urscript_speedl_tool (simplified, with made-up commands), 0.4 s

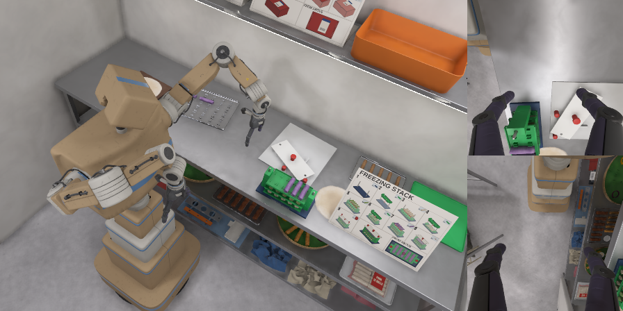R -110 1172 678, 0 100 0, 53 0 85, 126, tips 0 -74 146, 0 74 147. L 210 1237 1115, 0 100 0, 53 0 84, 104, tips 0 61 146, 0 -60 147. Base. Camera 1414, 7 78 62, 100 -9 0

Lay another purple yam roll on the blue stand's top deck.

right: speedl(in_tool([0.001, 0.001, 0.000, 0.00, 0.00, 0.00]), a=5)
right: rq_move(0)
right: set_thumb([0.000, 0.000, 0.000])
right: set_index([0.000, 0.000, 0.000])
left: speedl(in_tool([0.001, 0.001, 0.000, 0.00, 0.00, 0.00]), a=5)
left: rq_move(44)
left: set_thumb([0.000, 0.000, 0.000])
left: set_index([0.000, 0.000, 0.000])
set_base([-0.187, 0.067, -0.004])
